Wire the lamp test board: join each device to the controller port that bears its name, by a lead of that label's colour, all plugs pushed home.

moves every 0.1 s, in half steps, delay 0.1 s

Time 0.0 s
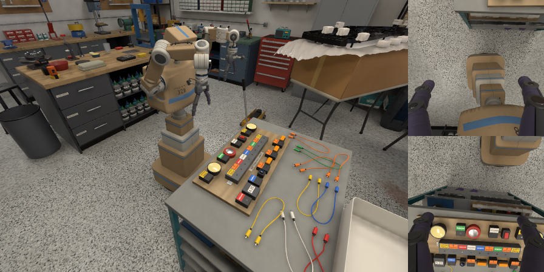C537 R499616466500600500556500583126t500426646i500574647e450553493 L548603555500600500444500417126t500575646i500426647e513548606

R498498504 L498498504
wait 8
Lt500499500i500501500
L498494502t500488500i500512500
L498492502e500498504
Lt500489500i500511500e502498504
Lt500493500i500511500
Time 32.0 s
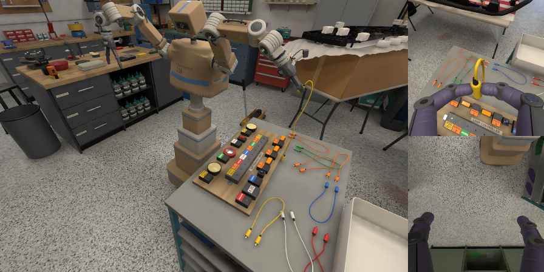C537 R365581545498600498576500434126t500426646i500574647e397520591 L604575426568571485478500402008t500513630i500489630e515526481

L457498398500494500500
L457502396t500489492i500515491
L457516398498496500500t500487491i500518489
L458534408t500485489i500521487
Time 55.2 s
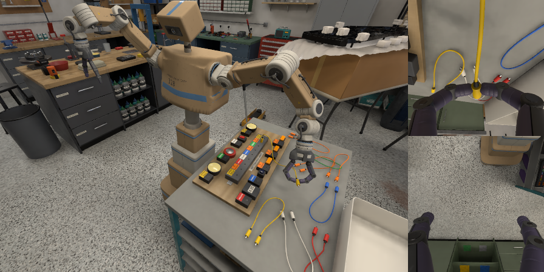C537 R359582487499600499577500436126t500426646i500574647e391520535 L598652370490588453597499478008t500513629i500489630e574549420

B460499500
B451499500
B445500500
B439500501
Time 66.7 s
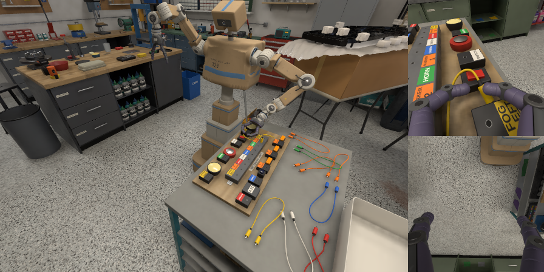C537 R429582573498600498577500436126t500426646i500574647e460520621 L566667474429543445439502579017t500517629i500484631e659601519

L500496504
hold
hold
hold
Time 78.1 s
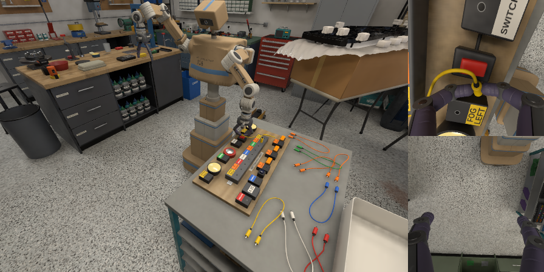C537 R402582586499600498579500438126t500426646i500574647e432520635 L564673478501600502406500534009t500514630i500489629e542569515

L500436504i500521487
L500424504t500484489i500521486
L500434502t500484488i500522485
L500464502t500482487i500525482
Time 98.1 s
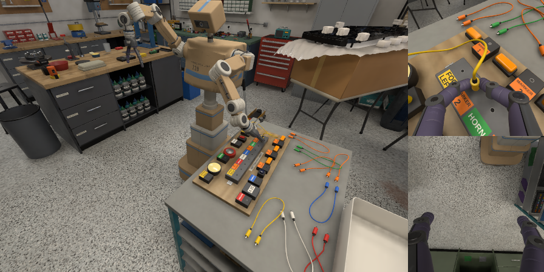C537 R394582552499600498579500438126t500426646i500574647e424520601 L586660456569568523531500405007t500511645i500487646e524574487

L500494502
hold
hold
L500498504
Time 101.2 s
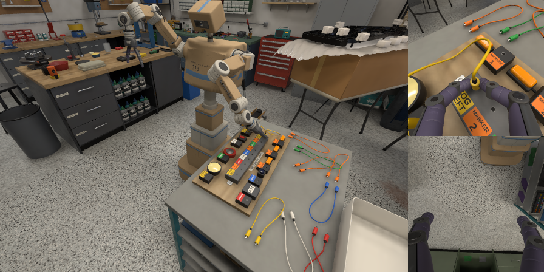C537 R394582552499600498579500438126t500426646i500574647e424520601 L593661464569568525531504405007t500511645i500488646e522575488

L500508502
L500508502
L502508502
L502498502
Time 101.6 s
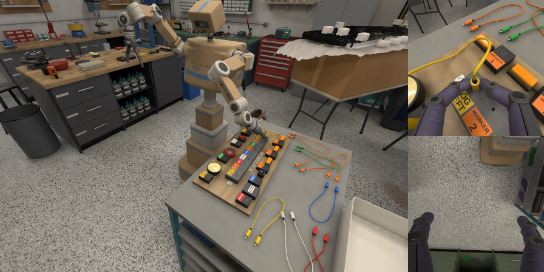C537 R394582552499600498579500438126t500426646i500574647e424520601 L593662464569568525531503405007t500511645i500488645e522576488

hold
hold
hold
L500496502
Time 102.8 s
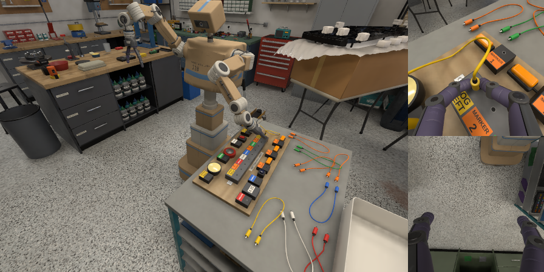C537 R394582552499600498579500438126t500426646i500574647e424520601 L593662464569568525531503405007t500511645i500488645e522576488

L502512502
L502514502
L502516502500500502500
L502518502t500467479i500544468
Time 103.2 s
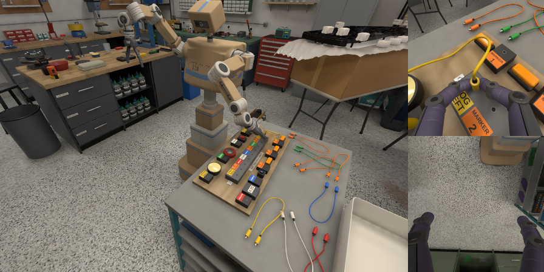C537 R394582553499600498579500438126t500426646i500574647e424520601 L593663465570567525531503405007t500511645i500488645e523577488

L502500500500500502500
hold
hold
hold
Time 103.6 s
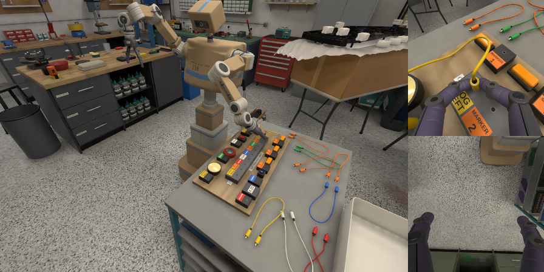C537 R394582552499600498579500438126t500426646i500574647e424520600 L593663464569568525531503405007t500510645i500487646e523576488

hold
hold
L502498502500500500500
hold
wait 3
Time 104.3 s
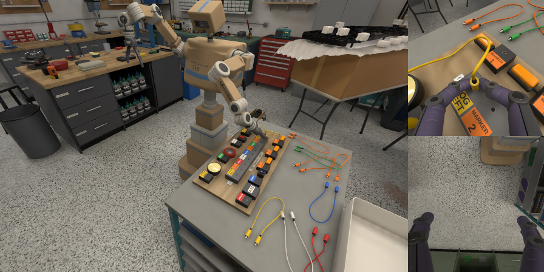C537 R394582552499600498579500438126t500426646i500574647e424520601 L593663464569568525531503405007t500510645i500487646e523576488

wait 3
Lt500475486i500536477
Lt500491496i500514494
L500500504t500501500i500499500
L500502504t500503500i500498500
L500502504500502502500t500505500i500496500
Lt500510500i500492500
Lt500510500
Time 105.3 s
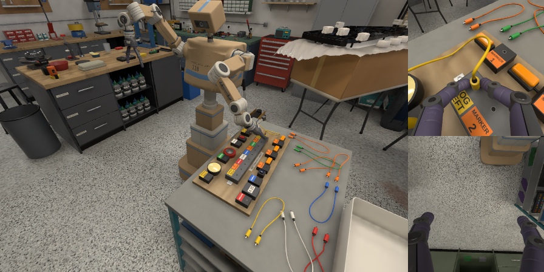C537 R394582552499600498579500438126t500426646i500574647e424520601 L593663465569568525531503405014t500514645i500484646e522576488

Lt500506501i500496501
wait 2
L500496502
hold
L496492500
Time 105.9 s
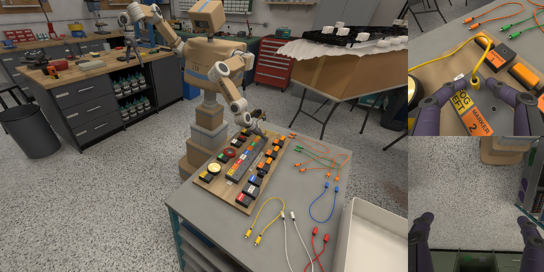C537 R394582552499600498579500438126t500426646i500574647e424520601 L593663464569568525531503405029t500523646i500478647e522576488

L486478497
L475462492
L462444486
L455430476
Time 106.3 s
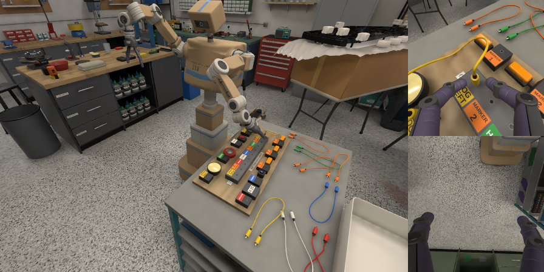C537 R394582552499600498579500438126t500426646i500574647e424520601 L589658463569568524530503405029t500523646i500478647e521573489

L460420464
L469416457
L477412454
L483412455
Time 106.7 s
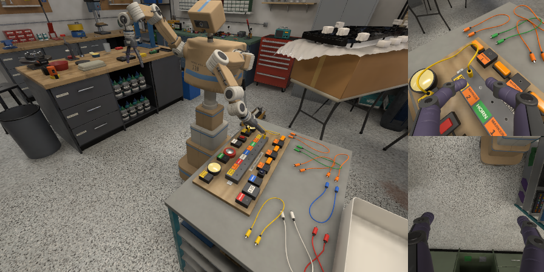C537 R394582552499600498579500438126t500426646i500574647e424520601 L580640454569568524530503405029t500523646i500478647e521561491

L488412461
L491416467
L494428477
L497446486
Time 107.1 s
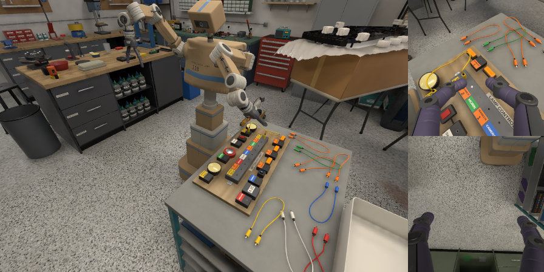C537 R394582552499600498579500438126t500426646i500574647e424520601 L578625447569568524530503405028t500523646i500478647e524555491

L499470494
L500488498
hold
hold
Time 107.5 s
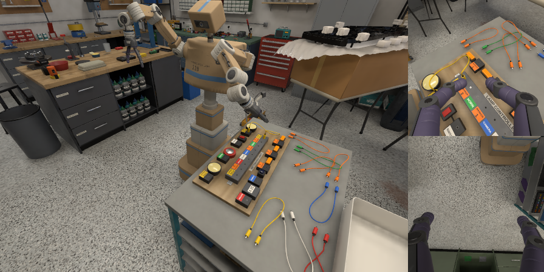C537 R394582552499600498579500438126t500426646i500574647e424520601 L578620445569568525531503405028t500523646i500478647e526551490

hold
hold
hold
L500498504
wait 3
Lt500502501i500497501
Lt500515504i500485503
Lt500531504i500467503
Lt500544500i500456500
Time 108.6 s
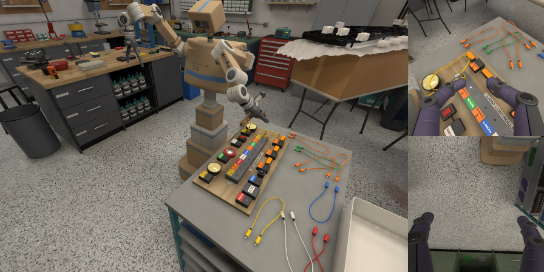C537 R394582552499600498579500438126t500426646i500574647e424520601 L578620445569568525531503405037t500527648i500474648e526552490

Lt500534497i500462496
Lt500521495
Lt500509497
hold
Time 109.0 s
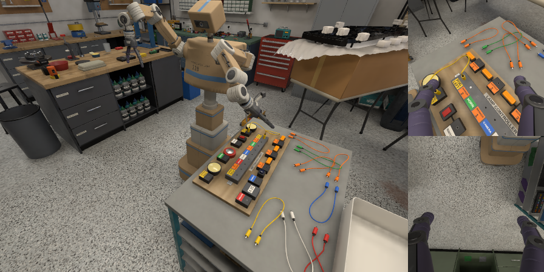C537 R394582552499600498579500438126t500426646i500574647e424520601 L578620445569568525531503405125t500571648i500430648e526552490

hold
hold
B496502500
B486509501
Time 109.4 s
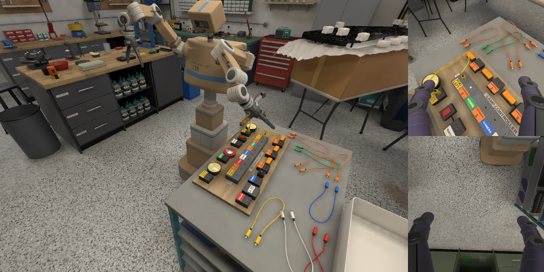C537 R394582552499600498579500438126t500426646i500574647e424520601 L578620445569568525531503405126t500575646i500427646e526552490

B472517501
B461524502
B457526502
B461524502
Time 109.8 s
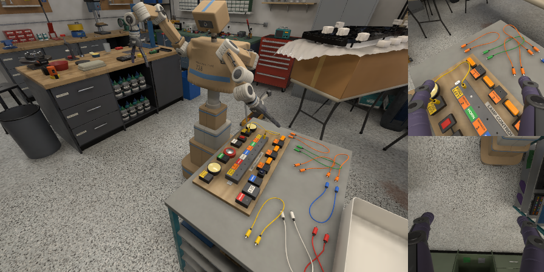C537 R407581557499600498579500439126t500426646i500574647e440519607 L591620451569568525531503405126t500575646i500427646e542551497

B472518501
B487508501
hold
L492496503
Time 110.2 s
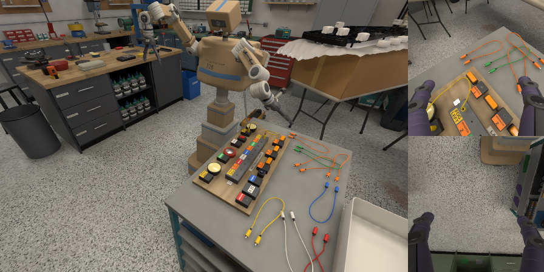C537 R420581561498600498579501439126t500426646i500574647e448520608 L604620455569568525531503405126t500575646i500427646e551552499

hold
hold
hold
hold
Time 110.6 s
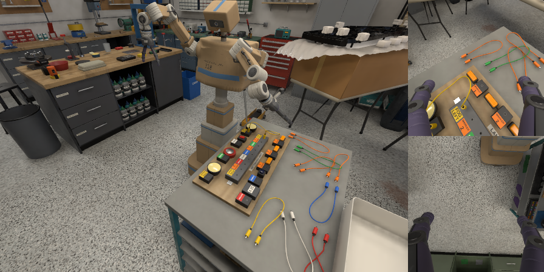C537 R418581560499600498579500439126t500426646i500574647e448520609 L603620455569568525531503405126t500575646i500427646e551552500

hold
L524496518501502512500t500494500i500506500
L554492537504504524500t500488500i500512500
R505496506 L580488554508506539500t500489500i500512500
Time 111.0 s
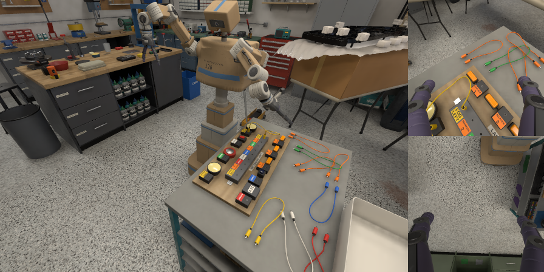C537 R418582560499600498579500439126t500426646i500574647e448520609 L604620455567570525531505405126t500574646i500428647e551551500

L593490563509510551500t500490500i500511500
L601494566506512560500t500493500i500511500
L601500566505514564500t500494500i500512500
L597520562501518568500t500495500i500512500
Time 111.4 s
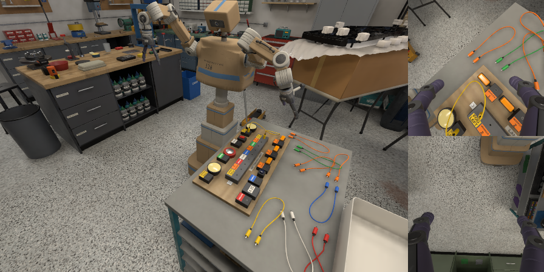C537 R418581560499600498579500439126t500426646i500574647e448520609 L624619469537589525518520404097t500558647i500445647e569536498

L588542555497520569500t500494499i500512496
L571570547495520569500t500493499i500512491
L554592535491520567500t500492500i500513485
L532606523486518564500t500492498i500512487
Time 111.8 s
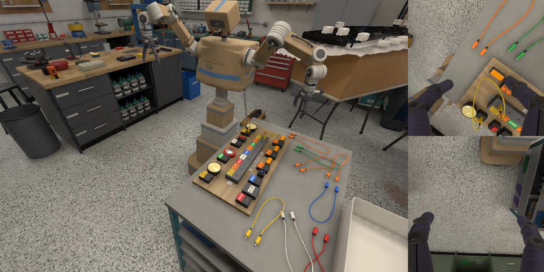C537 R418581560499600498579500439126t500426646i500574647e448520609 L638628478499598522497522403076t500552646i500459643e596535494

L518614514484516560500t500491495i500511492
L509614511483514552500t500491492i500510498
L507610509484510542500t500490489i500505500
L507590507489506525500t500489489i500505500
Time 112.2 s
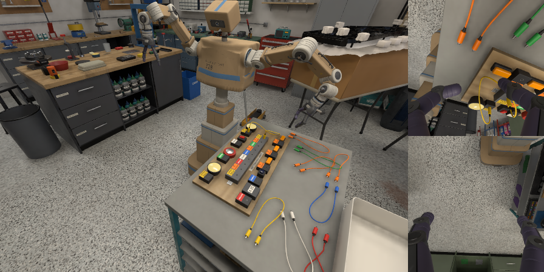C537 R418581560499600498579500439126t500426646i500574647e448520609 L642651481460590516478507403051t500540641i500473631e632553496

L505564506t500491492
L502530504t500493496
L500508504500498498500t500494499
Lt500495500
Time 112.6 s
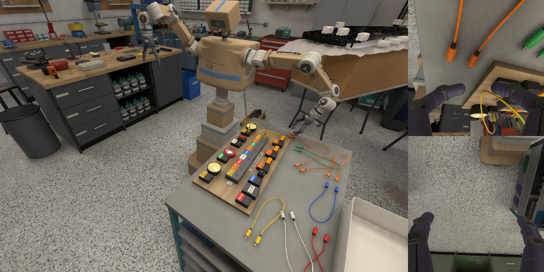C537 R418582560499600498579500439126t500426646i500574647e448520609 L643666481450586513475500403034t500528630i500478631e643568500

Lt500495499i500502499
L502500500t500497500i500501500
L513514491t500498498i500507497
L526530481t500502500i500500501
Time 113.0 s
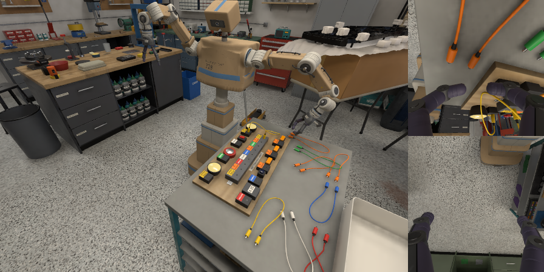C537 R418581560499600498579500439126t500426646i500574647e448520609 L643666481450586513475500403027t500522630i500479630e643568501

L532542481t500500501i500498501
L528542483
L517538490i500498500
L506530497
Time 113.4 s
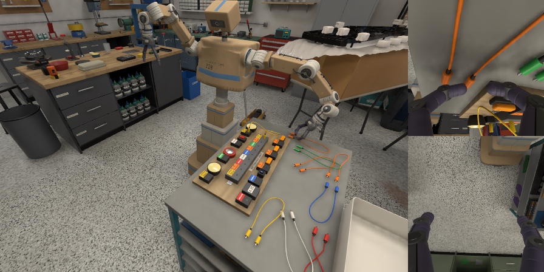C537 R418581560499600498579500439126t500426646i500574647e448520609 L649674477450585513475500403027t500522630i500479631e649579506

L493518509
L484506518
L482502520
L482500520
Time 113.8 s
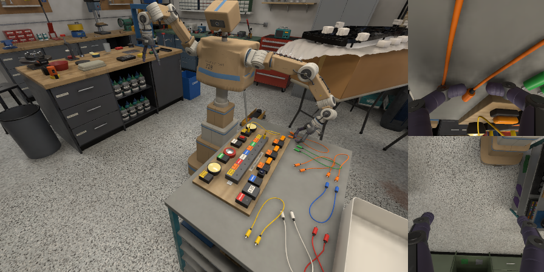C537 R418582560499600498579500439126t500426646i500574647e448520609 L648679478450586513475500403026t500522630i500479630e649581506

Re502502498 L480498522t500501500i500499501e495478494
L480498522
L486498516
Lt500501501
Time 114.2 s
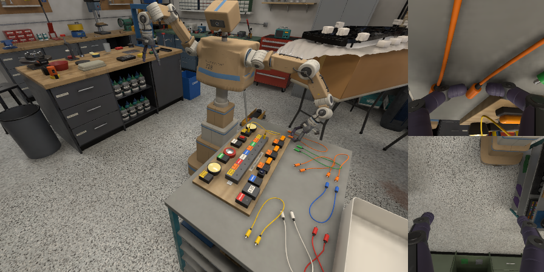C537 R418581560499600498579500439126t500426646i500574647e448520609 L644680481450586512475500403026t500522629i500479630e648576505

Li500498502
hold
Lt500496501i500503501
Li500504501
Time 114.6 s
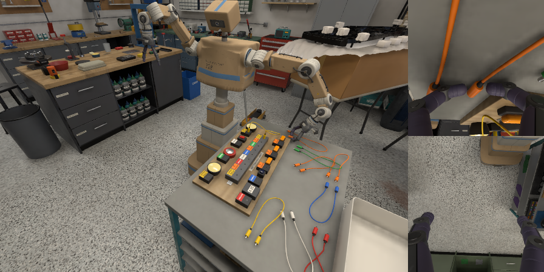C537 R418581560499600498579500439126t500426646i500574647e448520608 L644680481450586513475500403026t500522629i500480630e648576504

Lt500496501i500504501
Lt500497500i500504500
Lt500497500i500505500
hold
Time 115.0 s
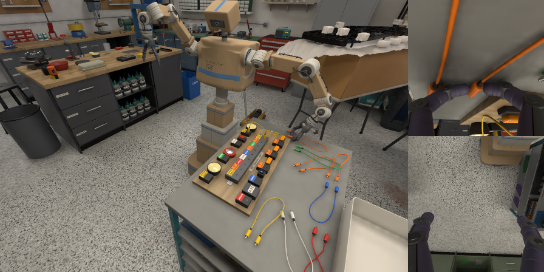C537 R418581560499600498579500439126t500426646i500574647e448520608 L644679481450586513475500403017t500517630i500484630e648576504

Lt500497501i500504501
Lt500498499i500505498
Lt500491494i500516490
Lt500484489i500525481
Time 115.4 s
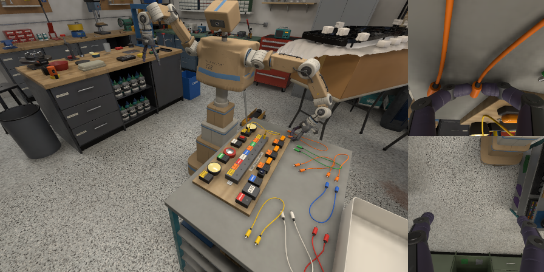C537 R418581560499600498579500439126t500426646i500574647e448520608 L644679482450586513475500403012t500515630i500487630e648576504

L500494504i500525481
L500476502t500487493i500522485
L500456500i500522486
L500442502t500491496i500517490
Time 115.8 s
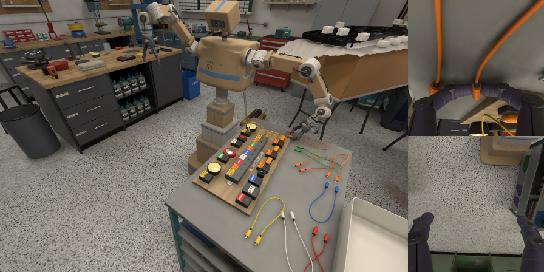C537 R418581560499600498579500439126t500426646i500574647e448520609 L644678482450586513475500403008t500513628i500489629e647575504

L498442504t500493497i500514492
L498462504t500491495i500517489
Li500516489
L500496504t500493496i500514491
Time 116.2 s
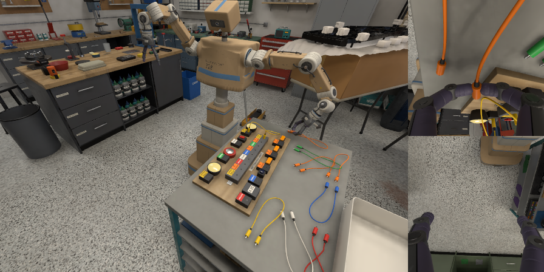C537 R418581560499600498579500439126t500426646i500574647e448520609 L644668481451586512475500403008t500513628i500489630e645567502

hold
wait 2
L498496502
hold
L498496502
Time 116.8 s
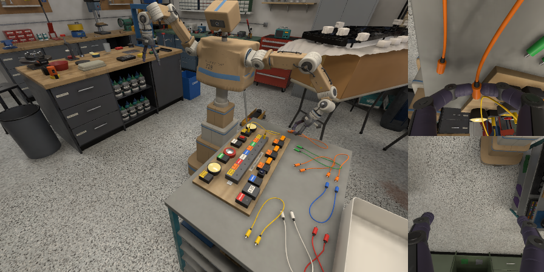C537 R418581560499600498579500439126t500426646i500574647e448520609 L644668481450586513475500403008t500513628i500489630e645568503

hold
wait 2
L496468500497500490500
L492436497492500481500
L487406493487502469500t500492496i500516489
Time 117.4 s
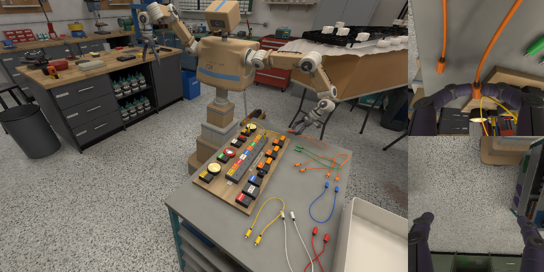C537 R419581560498600498579500439126t500426646i500574647e448520609 L644667481452587512475500403008t500513628i500489630e643565501

L483392492484502459500
L474388483481502452500t500490495i500519487
L463392470479500448500t500488493i500521484e329394501
L451412453481500448500t500486492i500524481e322426512
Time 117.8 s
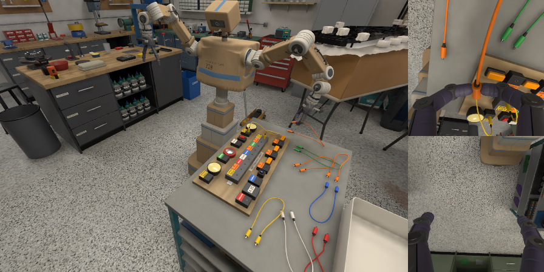C537 R418582560498600498579500439126t500426646i500574647e448520609 L641647478478598501474495404008t500513628i500489630e618539495

L440432440480502446500t500484491i500526479e311462517
L431458431480502444500t500482489i500528476e307502518
L426476425480502442500t500484490i500526478
L424490423480502442500t500488493i500523483
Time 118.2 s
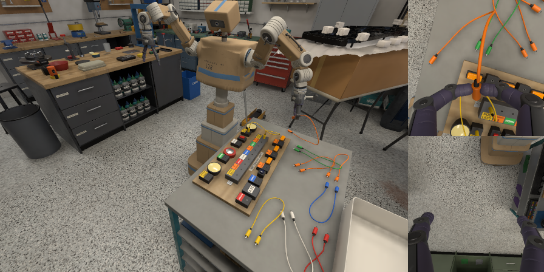C537 R418581560498600498579500439126t500426646i500574647e448520608 L630633465517598487471492405007t500512628i500489630e581530499

L424498421482502444500t500492496i500518488
L423506419482502444500t500494497i500515490
L423516419480502444500e397618531
L428538425480500446500t500491496i500517488
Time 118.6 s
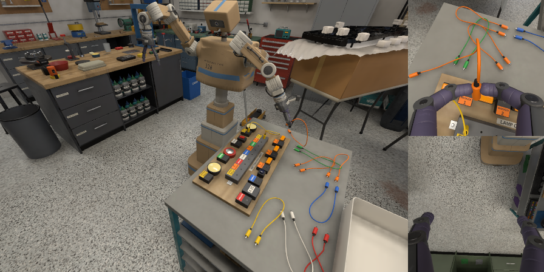C537 R418581560499600498579500439126t500426646i500574647e448520609 L614632446558577474466493406008t500513629i500489630e542553506

L435562430483500448500t500489494i500520485
L453584451485500455500t500487492i500522482
L470596467486500461500t500485491i500525480
L488584485492500477500t500484490i500527477
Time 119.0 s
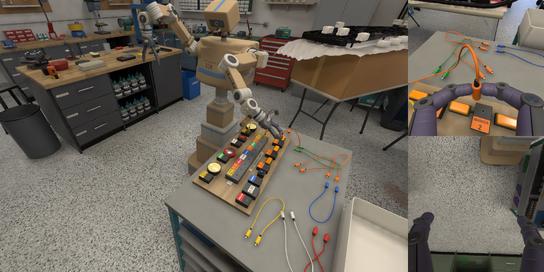C537 R418582560499600498579500439126t500426646i500574647e448520609 L603644434579553468465495407008t500513629i500489630e537576507

L498566496t500486491i500525480
L502532500t500484490i500527477
Lt500487492i500523481
Lt500490495i500519486
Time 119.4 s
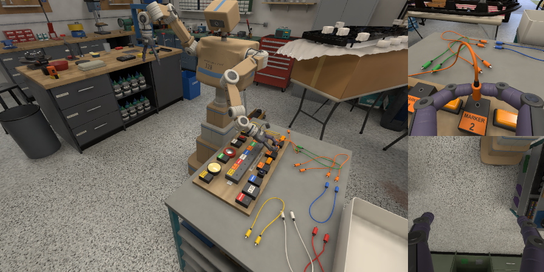C537 R418581560499600498579500439126t500426646i500574647e448520609 L601657431584543466464496407008t500513629i500489630e540592506

Lt500494497i500514490
hold
hold
hold
